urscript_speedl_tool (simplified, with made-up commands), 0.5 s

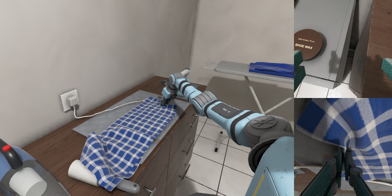R 122 478 933, -17 86 47, -84 12 -53, 3. L -320 382 76, -65 73 21, 31 0 95, 120. Camera 512, 1 43 90, 100 -2 0

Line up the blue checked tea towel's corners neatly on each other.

right: speedl(in_tool([-0.011, -0.008, -0.015, -0.13, -0.05, -0.02]), a=5)
right: rq_move(255)
left: speedl(in_tool([0.000, 0.000, 0.000, 0.00, 0.00, 0.00]), a=5)
left: rq_move(0)
